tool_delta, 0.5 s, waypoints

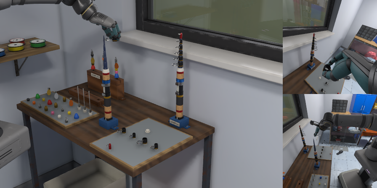R -103 368 1435, 27 88 38, 81 0 -58, 8, tips 13 24 104, 13 53 105, 5 37 57. Base. Camera 748, -1 38 92, 100 2 0

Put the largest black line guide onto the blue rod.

R507439477498500503492t500505499i500496499m500500500 B500500500
